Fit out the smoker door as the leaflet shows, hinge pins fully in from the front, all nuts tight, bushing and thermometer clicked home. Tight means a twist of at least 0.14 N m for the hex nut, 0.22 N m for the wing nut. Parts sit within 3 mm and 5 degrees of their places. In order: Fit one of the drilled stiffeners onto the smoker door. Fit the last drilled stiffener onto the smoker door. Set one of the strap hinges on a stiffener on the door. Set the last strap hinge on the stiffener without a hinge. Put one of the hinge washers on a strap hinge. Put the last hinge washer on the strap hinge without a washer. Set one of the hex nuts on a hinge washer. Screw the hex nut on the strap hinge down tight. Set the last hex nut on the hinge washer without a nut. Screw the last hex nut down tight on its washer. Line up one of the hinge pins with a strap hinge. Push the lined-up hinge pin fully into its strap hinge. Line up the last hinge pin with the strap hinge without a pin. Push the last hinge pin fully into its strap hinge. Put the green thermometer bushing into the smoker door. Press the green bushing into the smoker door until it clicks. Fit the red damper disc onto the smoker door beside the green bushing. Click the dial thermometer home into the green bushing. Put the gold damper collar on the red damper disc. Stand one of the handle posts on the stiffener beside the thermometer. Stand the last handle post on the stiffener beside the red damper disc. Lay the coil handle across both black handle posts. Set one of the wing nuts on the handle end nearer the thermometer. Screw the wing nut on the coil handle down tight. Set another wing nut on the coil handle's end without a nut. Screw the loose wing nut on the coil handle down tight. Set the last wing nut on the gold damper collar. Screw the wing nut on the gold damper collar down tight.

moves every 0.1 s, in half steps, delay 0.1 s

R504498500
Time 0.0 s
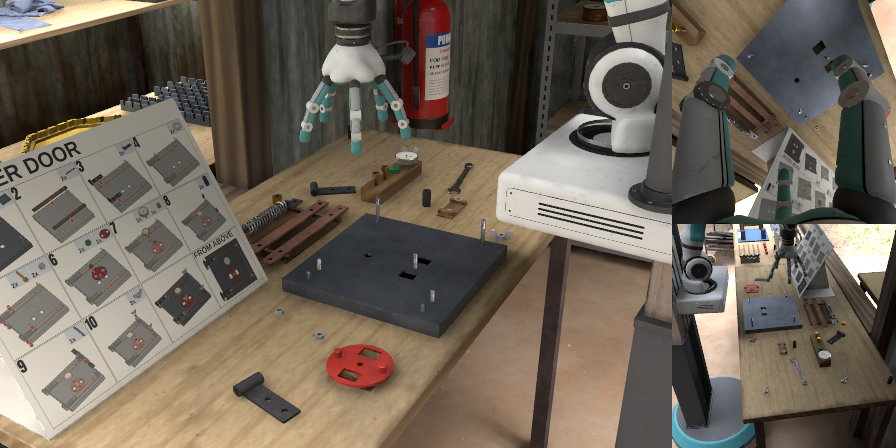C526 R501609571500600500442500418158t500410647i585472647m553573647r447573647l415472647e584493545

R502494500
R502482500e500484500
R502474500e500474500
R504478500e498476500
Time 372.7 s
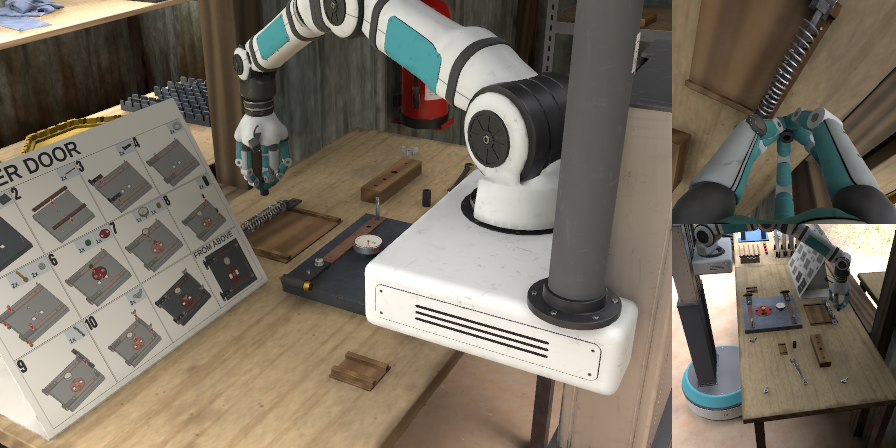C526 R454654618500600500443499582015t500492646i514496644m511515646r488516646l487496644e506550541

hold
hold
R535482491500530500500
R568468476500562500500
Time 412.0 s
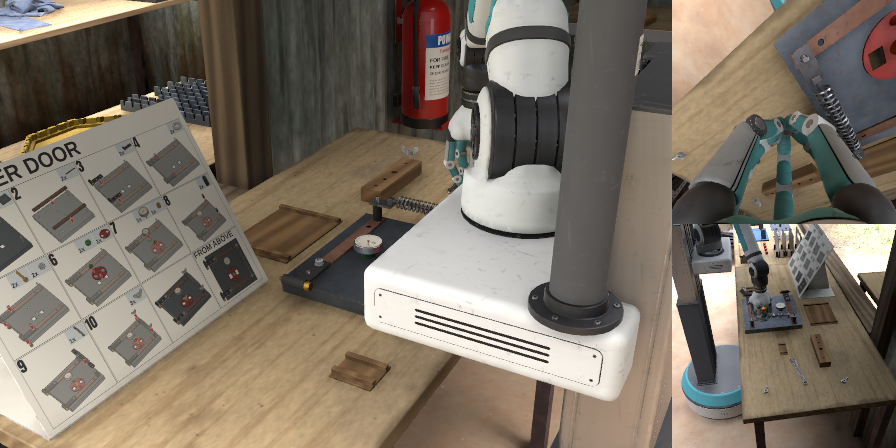C526 R555643589500600500409500542013t500492646i511498647m510515647r489515647l489497647e554504520

R431500514500412500500
R431500512500412502500
R431498512500410502500
R431498512500410500500
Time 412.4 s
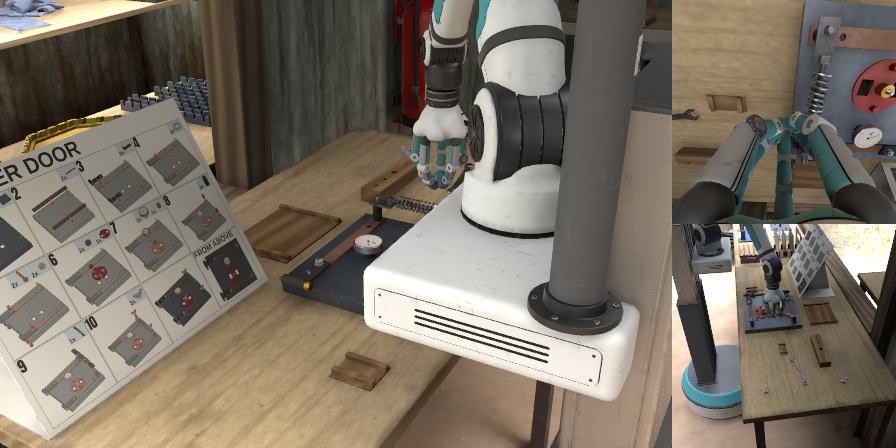C526 R540643592500600500403500477013t500492646i511498647m510515647r489515647l489497647e547506522

R429498514500410500500
R429498512500410500500
R431498512500410502500
R433500512500412502500
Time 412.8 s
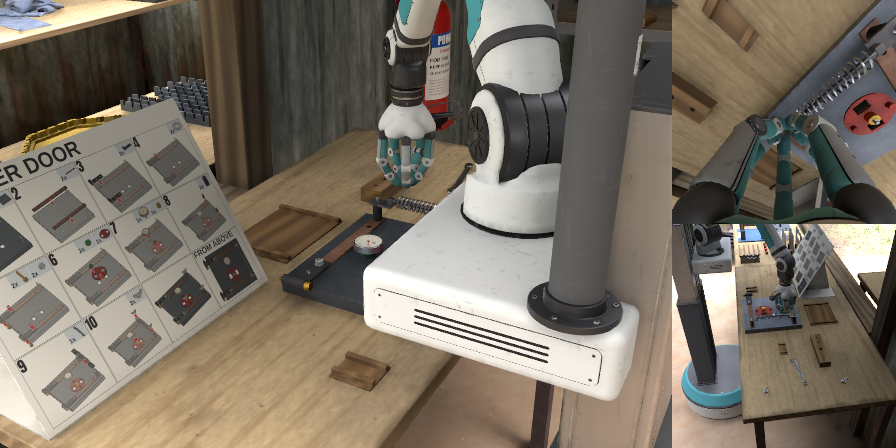C526 R524643595501600500439500421013t500492646i511498647m510515647r489515647l489497647e540508524

R441506511502412500500m490490493r511490493
R451512508502418500500
R474522504500448502500
R494526501500478502500
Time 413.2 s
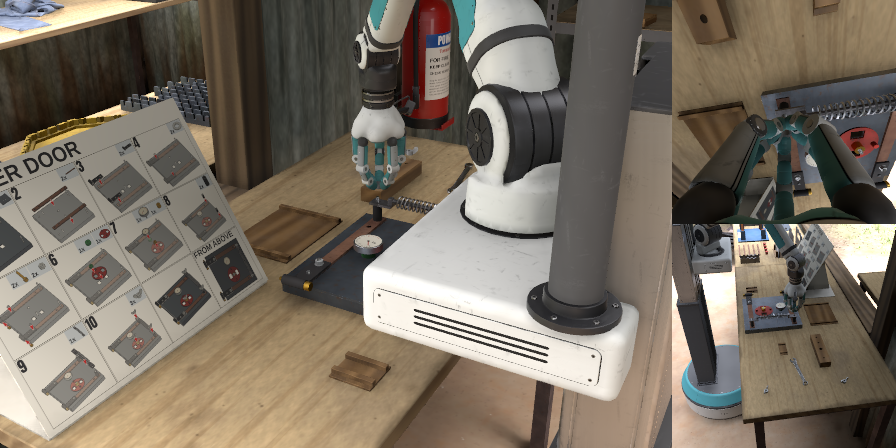C526 R512645598500600500496500400014t500492646i511498647m510515647r489515647l489497647e534512526

R502518498
hold
hold
hold
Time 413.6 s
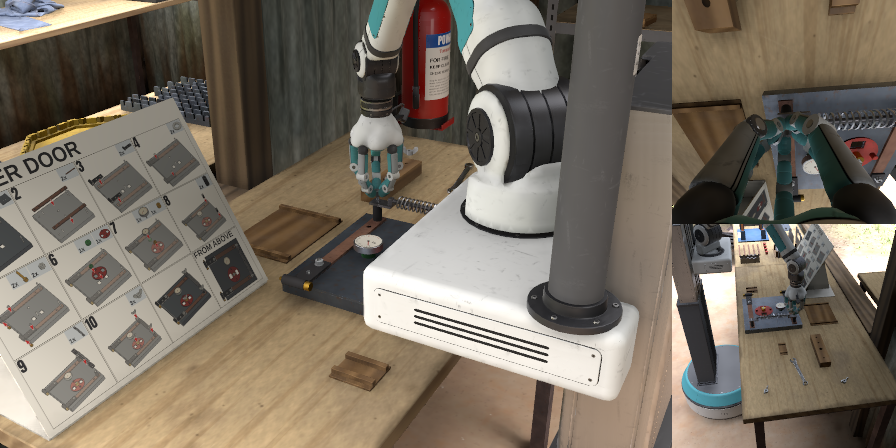C526 R512649598500600500501500400014t500492646i511498647m510515647r489516647l489497647e533514528

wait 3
R502500500
R502504500
R502504500
R502504498
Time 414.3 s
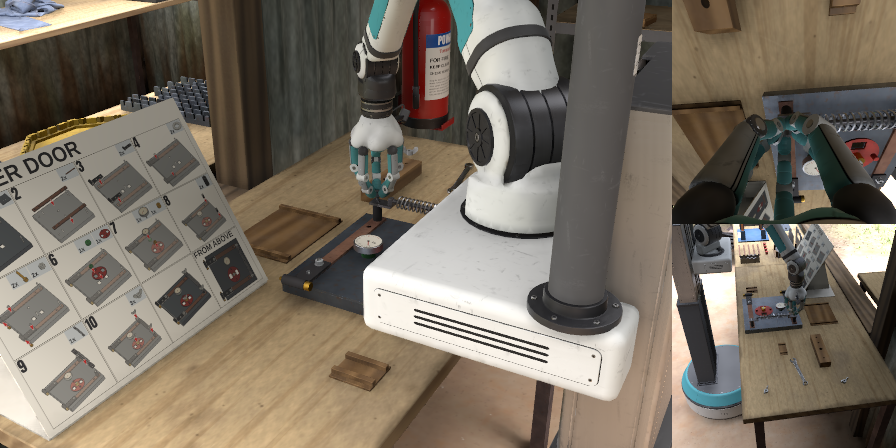C526 R512649598500600500501500400014t500492646i511498647m510515647r489516647l489497647e533514529

R502504498
R502504496
R500502498
R500502498
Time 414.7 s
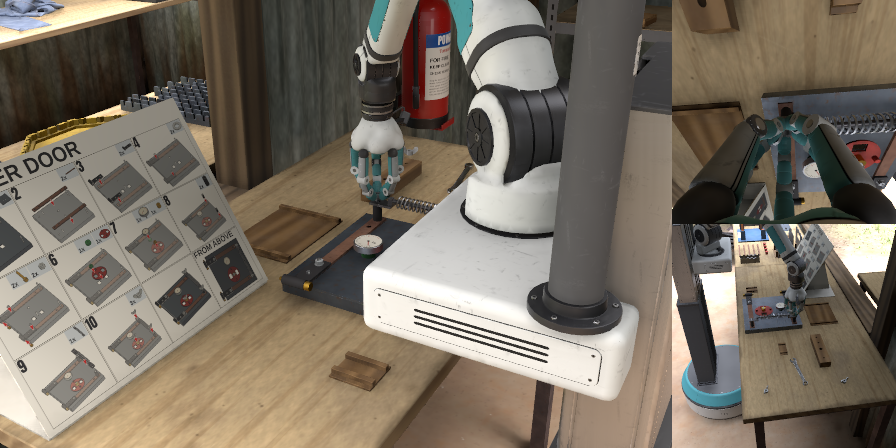C526 R512651598500600500501500400014t500492646i511498647m510515647r490516647l489497647e533515529

hold
Ri487504492m489491493r511489492
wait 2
Rt500505497i493502496m495495496r505494496l507502496
Rt500499500i500499500m500499500r500499500l500500501
Rm501500500r500501500l499500500
R500496498t500499500i501500500r500501500
R502480498m500501500r500501500l499500499
R500464498500506498500t500499499i501500499m500501499r499501499l499500499
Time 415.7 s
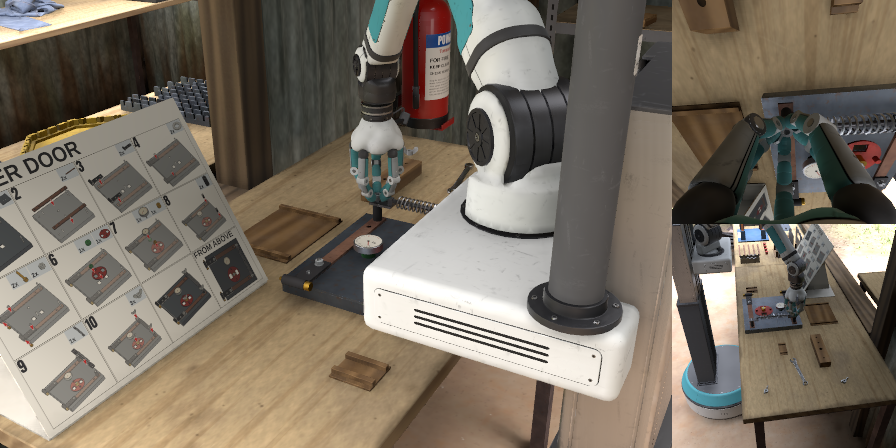C526 R512651598500600500501500400017t500490647i513497648m512516648r489517648l487497648e532515530

R500466496500538498500t500495500i504499499m502504499r497503499l496498499
R496480496500572500500t500489500i508497499m504506499r495505499l493497499
R494490496500588500500t500487501i510495500m506508500r494507500l490496500
R492494495500590500500t500486500i511495500m507508500r494508500l489496500
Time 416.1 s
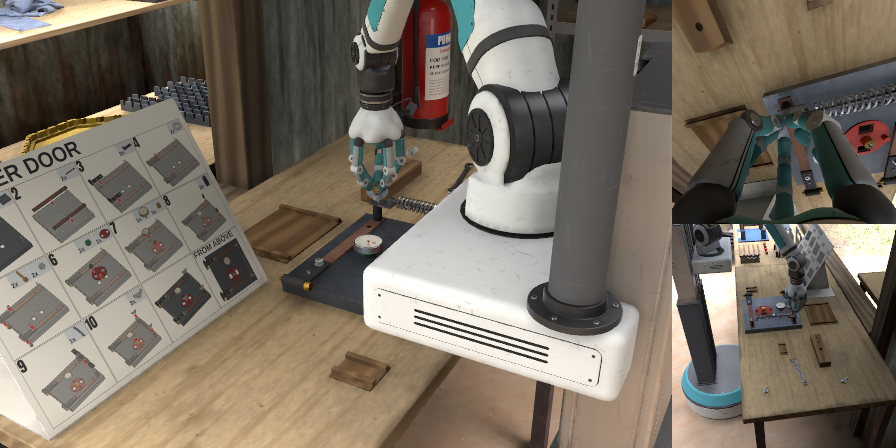C526 R512645598500600500473500404025t500486646i516497647m513519647r487519647l484496646e533512527

R493496493500590500500t500488500i511495500m507509500r493509500l489496500
R493496493502590500500t500488500i511496500m507509500r493509500l489496500
R492496495502590500500t500489500i512496500m507510500r493510500l488496500
R492496495500590500500t500488500i512496500m507510500r493510500l488496500
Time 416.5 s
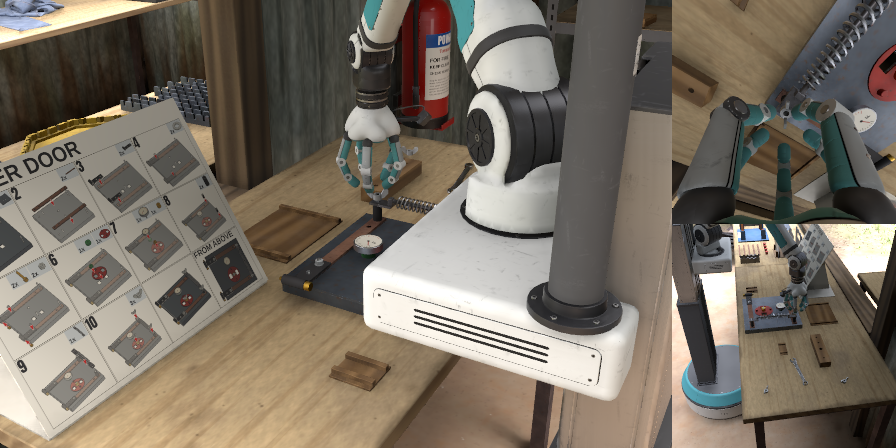C526 R510644597501600500419501442052t500470646i528491646m521529647r479529647l472491646e532512526

R494496496500590502500t500491500i509497500l491497500
R494494496500590500500m503503500r497504500
R493494493500590500500m501500500r500501500
R493496493502590500500m499499500r501499500
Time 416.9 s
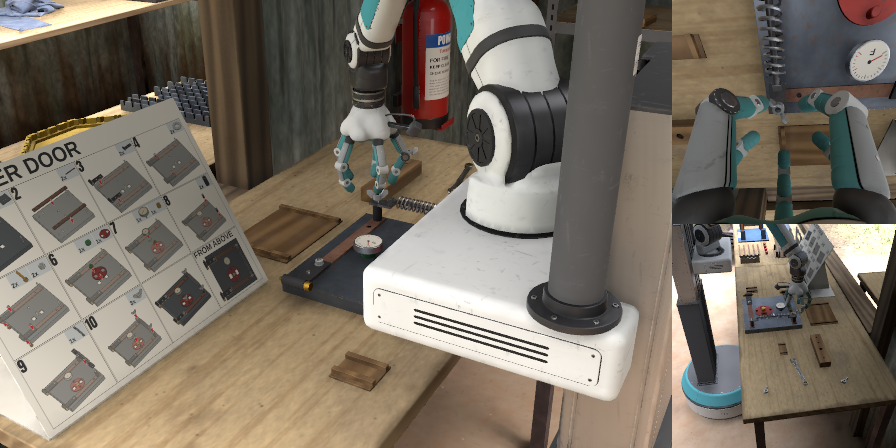C526 R508644596500600500400500505075t500458646i540487647m527538647r473538647l460487646e531511526

R492496495502590500500m498498500r501498500
R492494495500590500500m498498500r502497500
R492494495500590500500m498498500
R492496495500590502500
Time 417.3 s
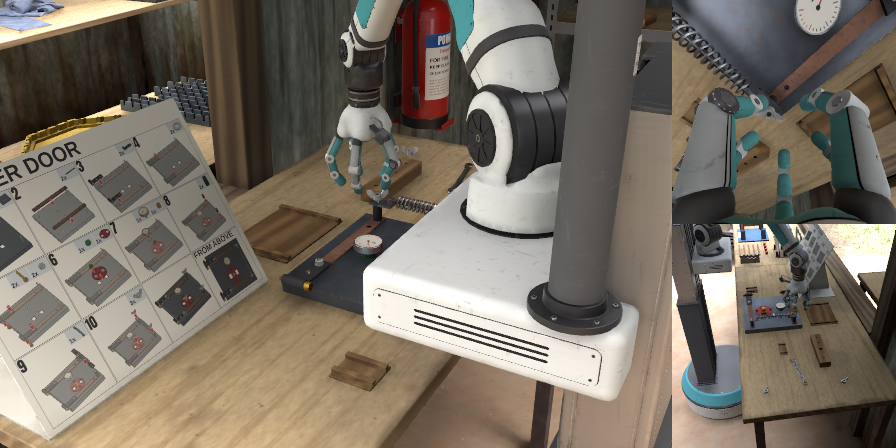C526 R506643596501600500426501567073t500457646i540487647m526536647r474536647l460487646e531511525

R493496493502590502500
R493496493502592500500
R492496495500590500500
R494496496500590500500
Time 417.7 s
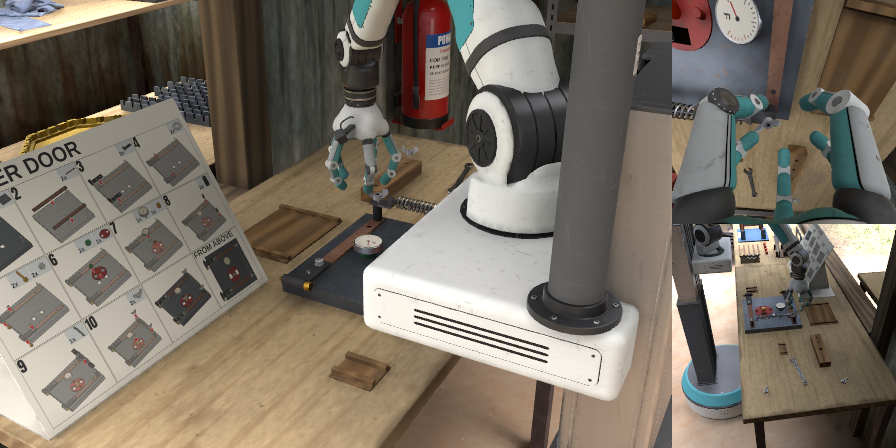C526 R504643595500600500484500599070t500457646i540487647m525535647r475535647l460487646e530511524

R494496496500590500500
R493494493500590500500
R493494493500590500500
R492496495502588500500
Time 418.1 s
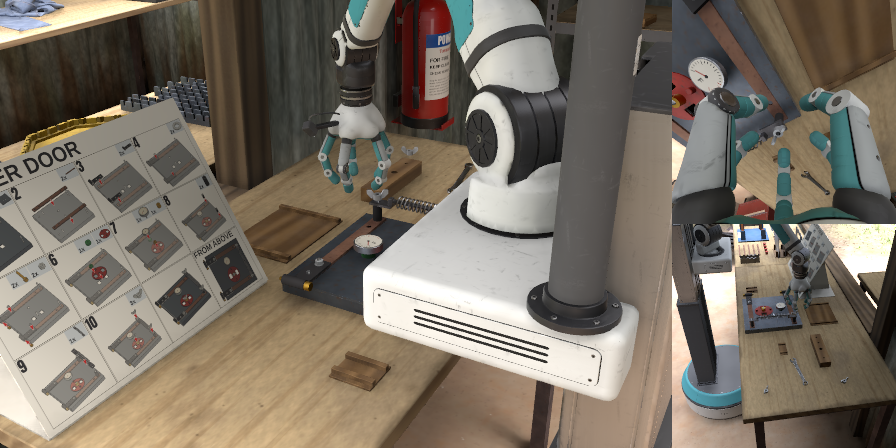C526 R502642594501600500550500587070t500457646i540487647m525535647r475535647l460487646e529510524

R494502496502574500500
R496508496500558500500
R498506496500532502500
hold
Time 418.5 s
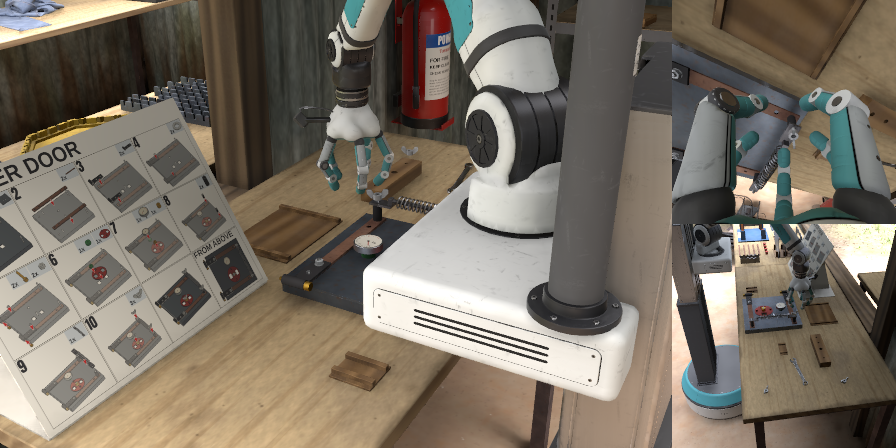C526 R501643593501600500588499547070t500457646i540487647m525535647r475535647l460487646e528511524

hold
R502498498500500500500
hold
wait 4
R500512498
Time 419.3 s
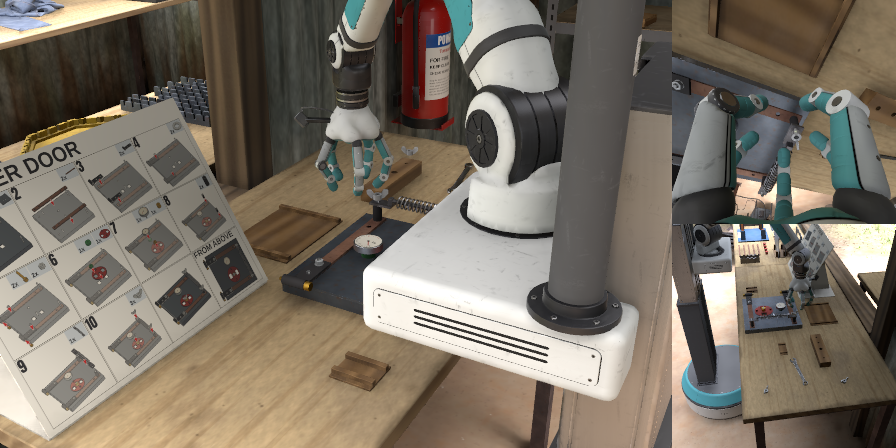C526 R501643593500600500590500543070t500457646i540487647m525535647r475535647l460487646e528511524

R498526500
R500528500
R498522500502500500500
R484510503
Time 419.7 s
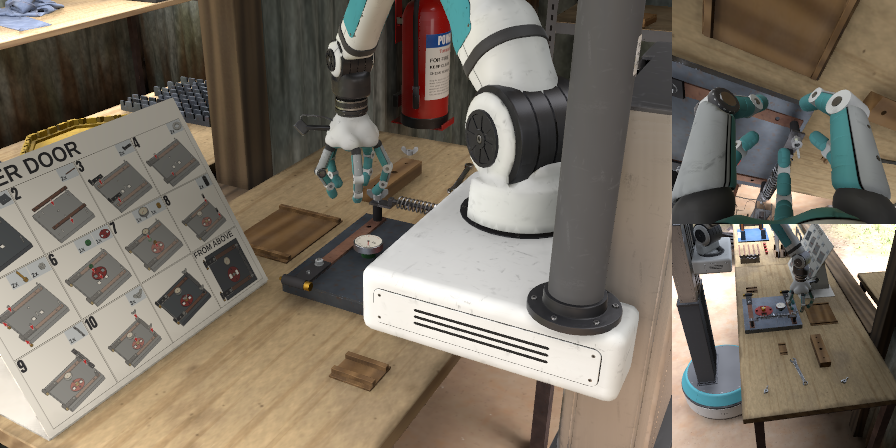C526 R500648593500600500590500543070t500457646i540487647m525535647r475535647l460487646e527513526

R469502509
R472498524
R485498537
R507498541
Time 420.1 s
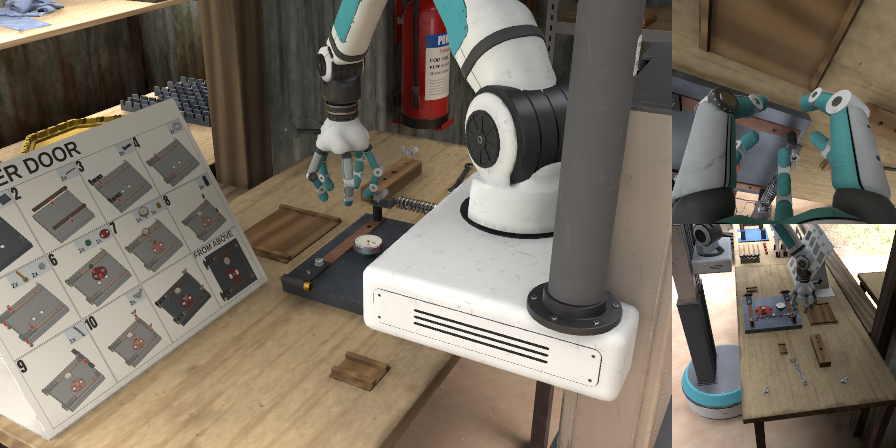C526 R495649596500600500590500543070t500457646i540487647m525535647r475535647l460487646e525516528

R523498538
R538500525r503502500
R545500510
R543500488r502505500
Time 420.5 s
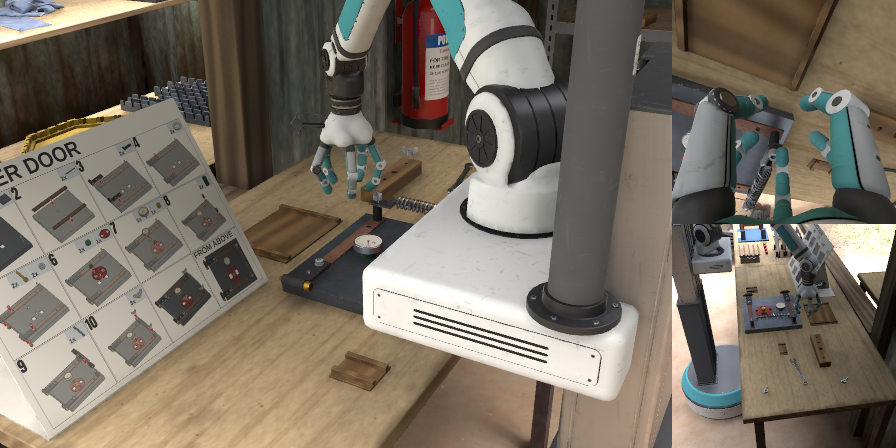C526 R499649604500600500590500543069t500457646i540487647m525535647r474531646l460487646e526520532

R537500471
R522498458r497504501
R504498452r495503501
R484500456
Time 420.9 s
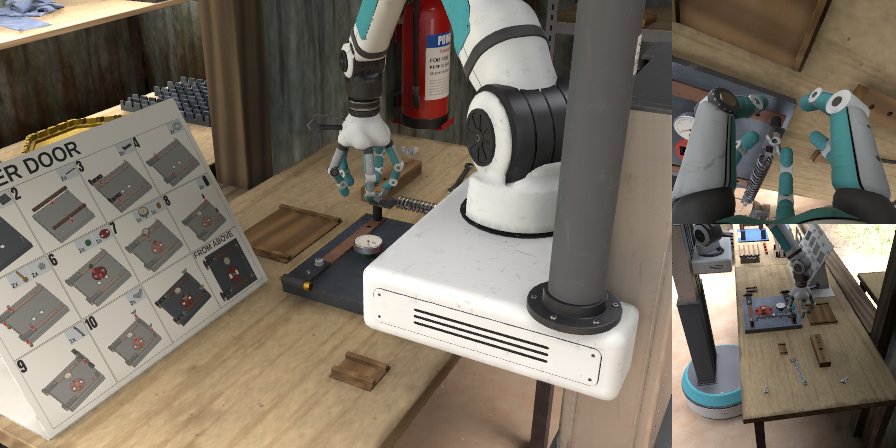C526 R506649600500600501590500543069t500457646i540487647m525535647r479535646l460487646e530516529

R469498465r495501501
R459498482
R456498500r497496500
R462498521r498493499
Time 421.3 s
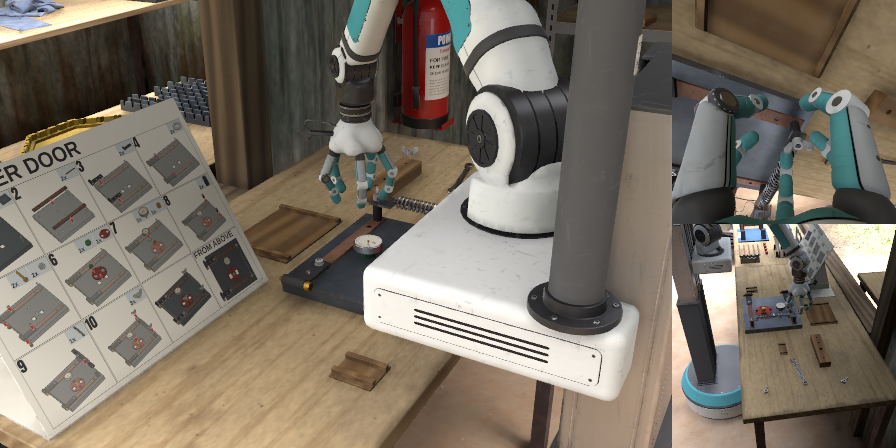C526 R501649593500600501590499543074t500457646i540487647m525535647r474541647l460487646e527514526

R475498536r501493499
R494498544r503493499
R513498541r506495499
R529498533r505496499
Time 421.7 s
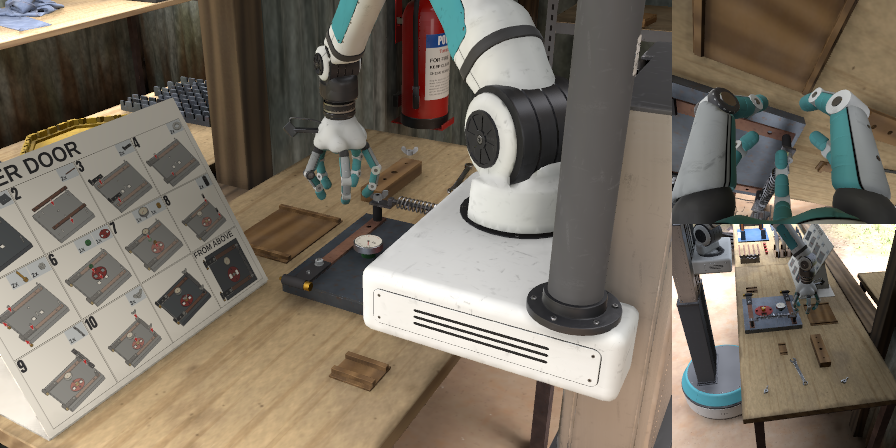C526 R495649599500600500590499543072t500457646i540487647m525535647r469535647l460487646e525518530

R540498520
R546500502r503501500
R544500484r502504501
R533500465r500507502
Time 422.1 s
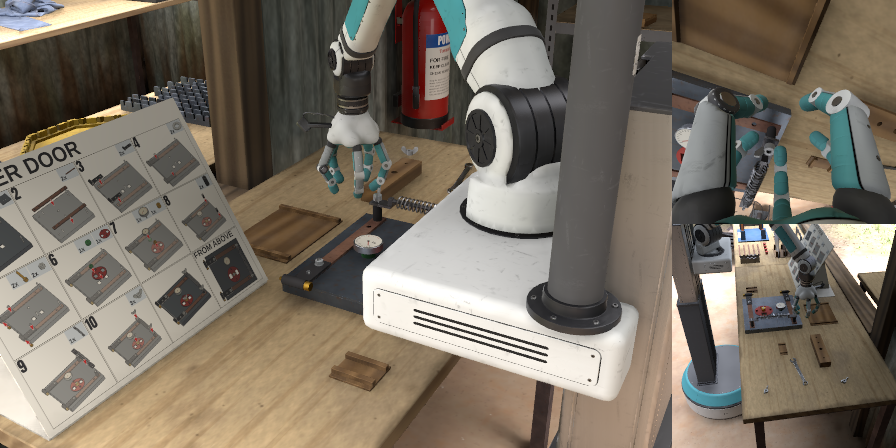C526 R502649604500600500590500543066t500457646i540487647m525535647r475526645l460487646e528519532

R516500455r499510502
R496500453r496510503
R480500456r494507502
R465500469r495504501
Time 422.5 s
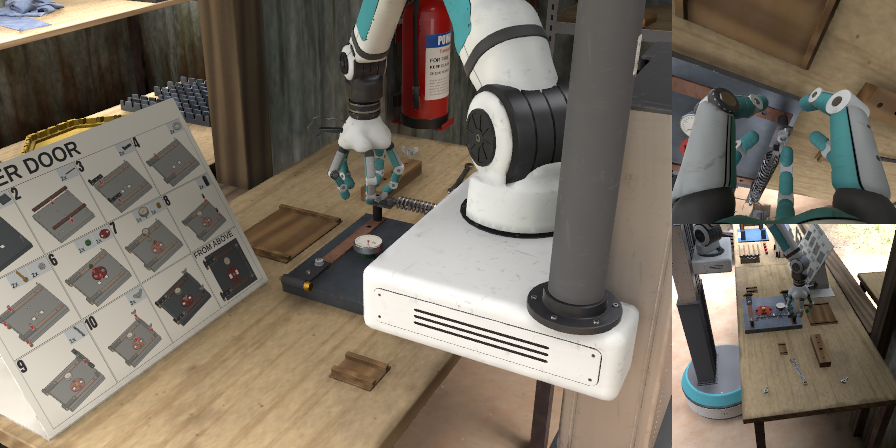C526 R506649597500600501590500543069t500457646i540487647m525535647r480536646l460487646e530514528

R457500488
R457498510r498497500
R466498525r500493499
R481498536r501491499
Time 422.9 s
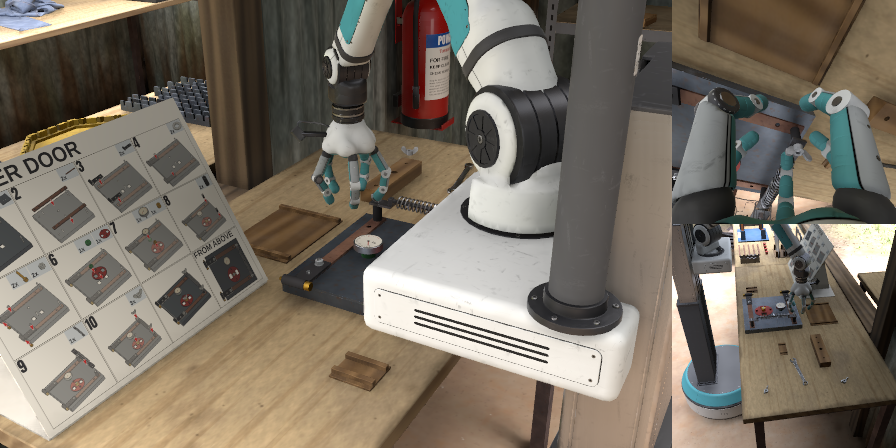C526 R498650594501600501590499543076t500457646i540487647m525535647r472544648l460487646e526515527

R498498544r504491499
R519498540r505493499
R533498531r506496499
R545498514r505499499
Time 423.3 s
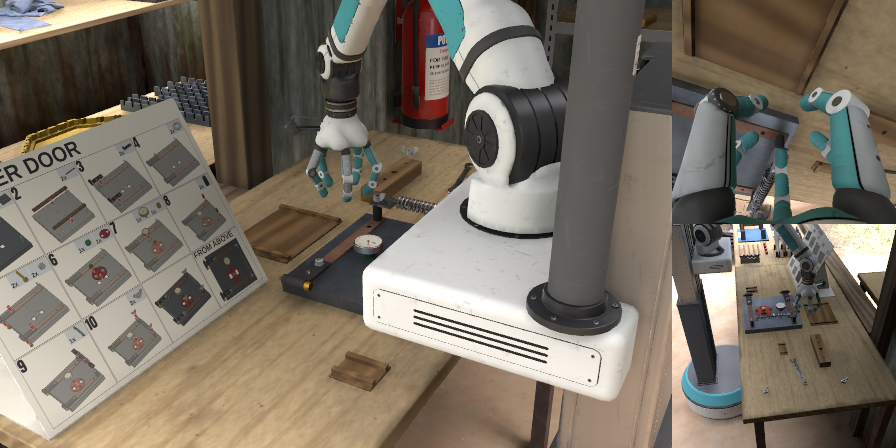C526 R496650602500600500590500543070t500457646i540487647m525535647r471532647l460487646e525520531

R547500496
R538500475r502505501
R528500460r500507502
R508500453r497508502
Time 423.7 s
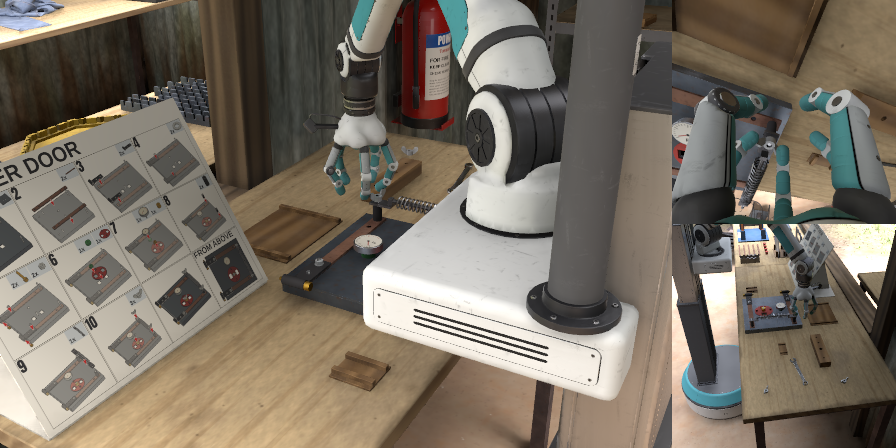C526 R505650603500600501590500543065t500457646i540487647m525535647r479528645l460487646e529518531

R492500453r494507502
R473500464r494505502
R460498476r495502501
R454498496r497499500
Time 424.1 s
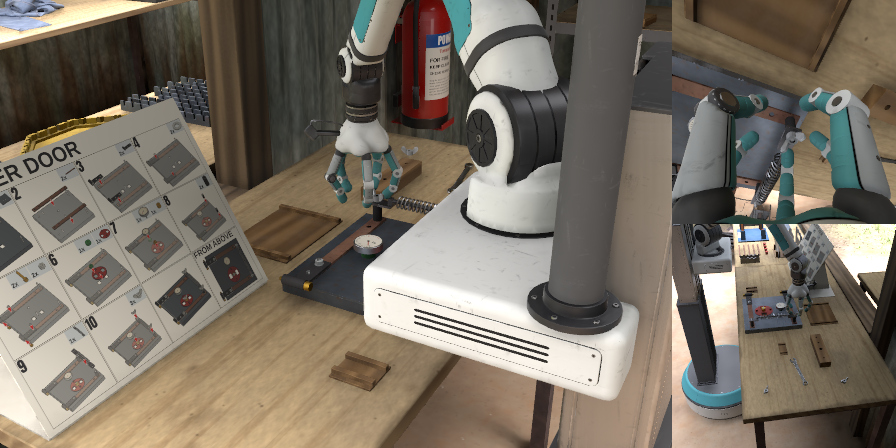C526 R504650594500600501590500543072t500457646i540487647m525535647r478540647l460487646e529514527

R459498515r498495499
R471498532r499492499
R486498541r502492499
R506498543r504493499
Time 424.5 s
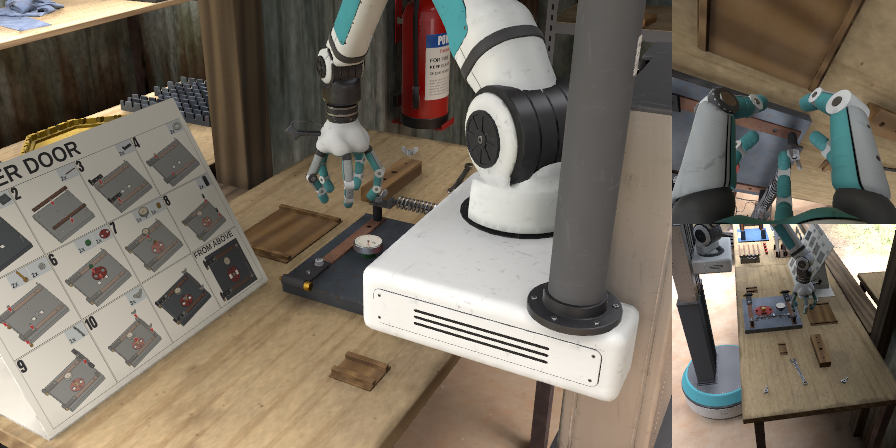C526 R495650596501600500590499543075t500457646i540487647m525535647r470540647l460487646e525517528

R525498538r506495499
R538498523r505497499
R546500506
R543500486r502503501
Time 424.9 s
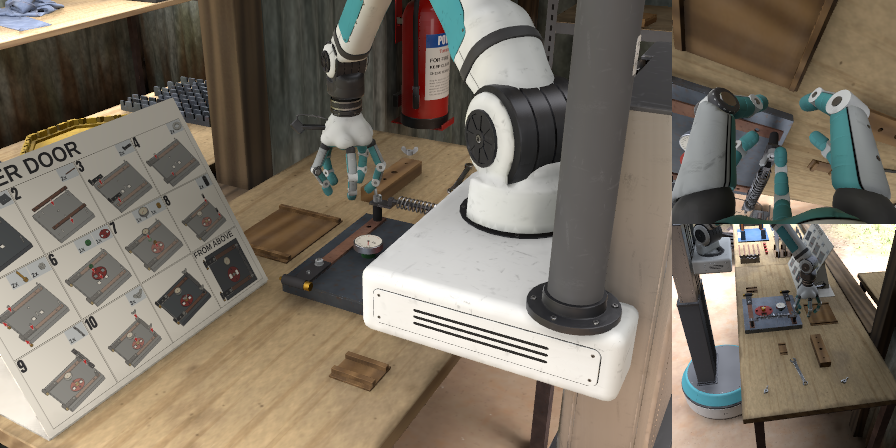C526 R499650604500600500590500543067t500457646i540487647m525535647r474529645l460487646e526520532

R537500471r501506502
R522500458r500509502
R504500452r497509502
R484500456r494507502
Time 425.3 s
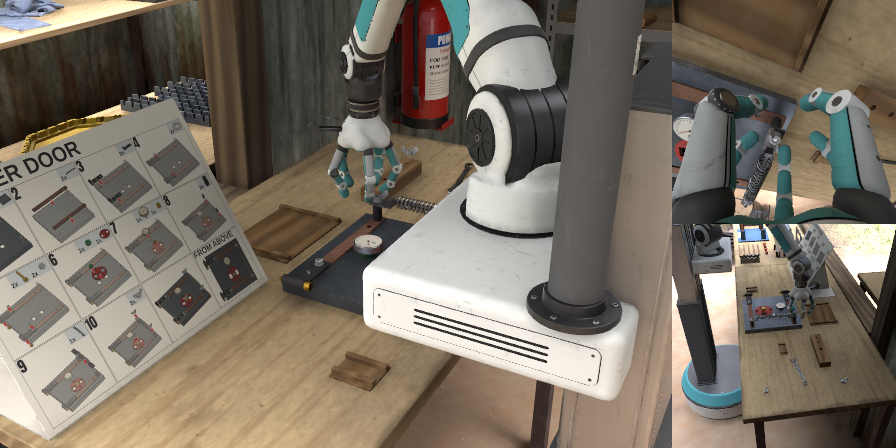C526 R506650599500600501590500543066t500457646i540487647m525535647r481531645l460487646e530516530

R467500465r494505501
R457500484r495502501
R456498502r497498500
R464498521r499495500
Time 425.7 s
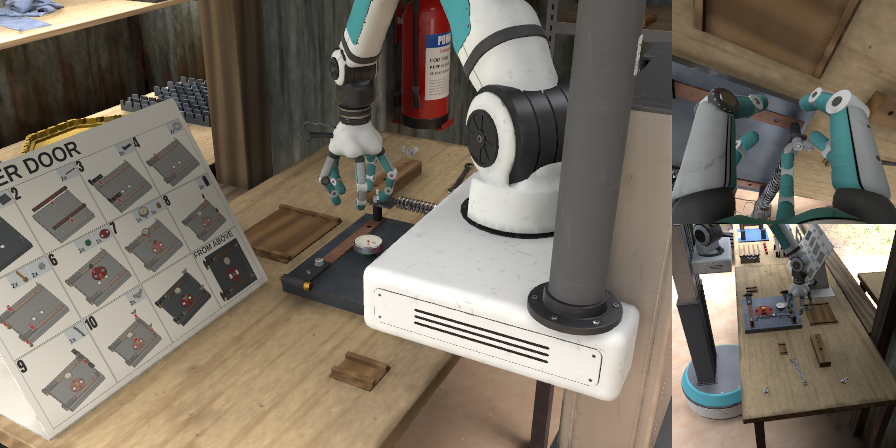C526 R501650593500600501590499543075t500457646i540487647m525535647r475543647l460487646e527514527

R475498536r500491499
R494498544r503491498
R509496541r506492498
R510496523r506495499
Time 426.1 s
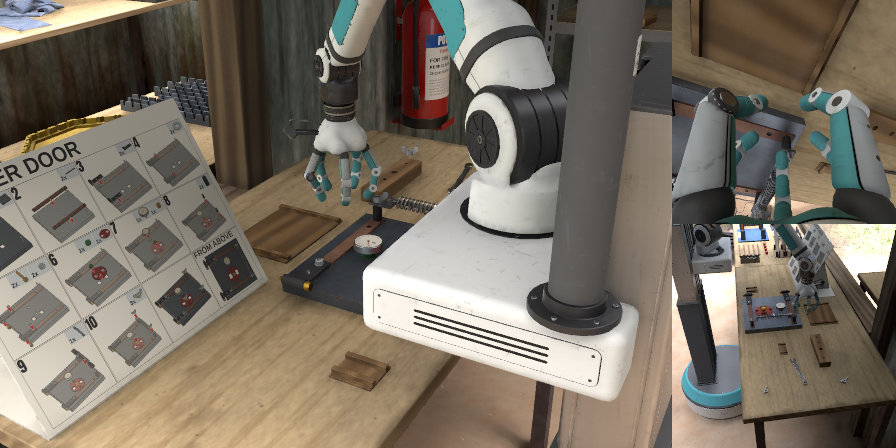C526 R495650600501600500590499543073t500457646i540487647m525535647r468536647l460487646e524519530

R504492502r506498499
R501482490r504501500
R497470486r503503500
R497476490r501504501
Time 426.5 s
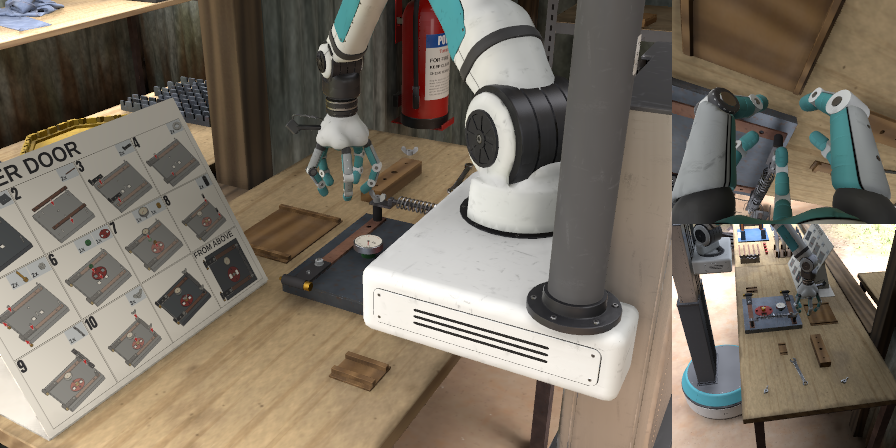C526 R496649602500600500590500543068t500457646i540487647m525535647r474530646l460487646e525519530

hold
R500498498
hold
R506496497500498500500t500501500i498500500m499498500r501499500l501500500
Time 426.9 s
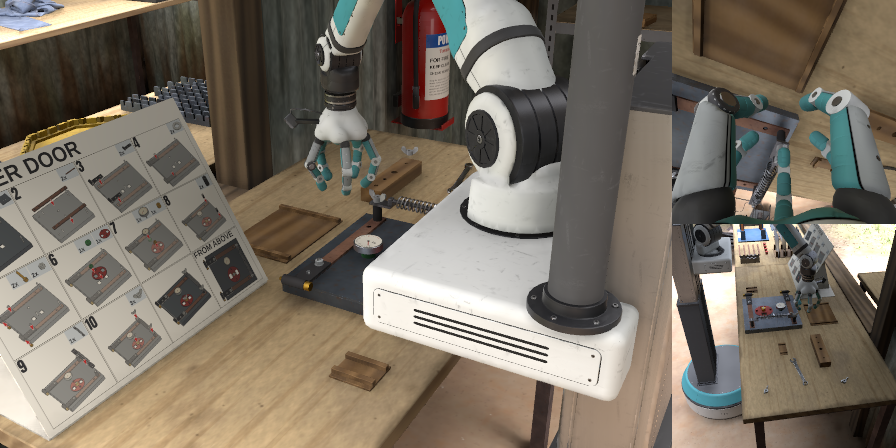C526 R495646601500600500590500543069t500457646i540487647m525535647r475534646l460487646e525517529

R537492485500486500500t500505500i495501500m497495500r503496500l505501500
R568488476500474500500t500508500i492503500m495493500r505493500l508502500
R572486474500474500500t500511500i490504500m494491500r506491500l510503500
R554490481500480500500t500511500i489504500m493491500r507491500l511504500
